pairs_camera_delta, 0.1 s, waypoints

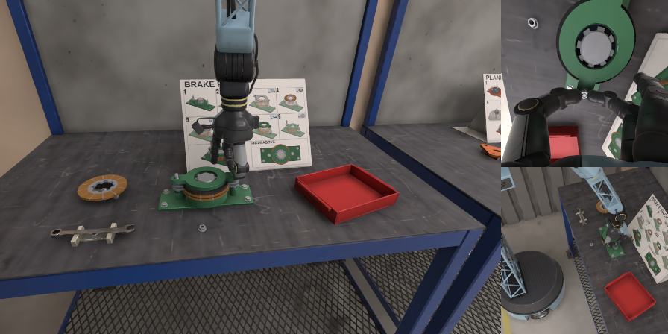R -45 14 730, -4 87 48, -35 -47 81, 7, tips 0 -16 158, 30 95 176, 0 14 160, -30 95 176. Base. Camera 447, 4 -87 -49

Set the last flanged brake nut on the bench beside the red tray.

position x=+0 y=+1 z=+0 rotation rx=-0.3 ry=+6.1 rz=+3.4 grip=-7 thumb thumb_x=+0 thumb_y=+1 thumb_z=-1 index index_x=+0 index_y=+0 index_z=-1 middle middle_x=+0 middle_y=-3 middle_z=-1 ring ring_x=+0 ring_y=+0 ring_z=+0 | base forward=+0 left=+0 turn_left=+0.0
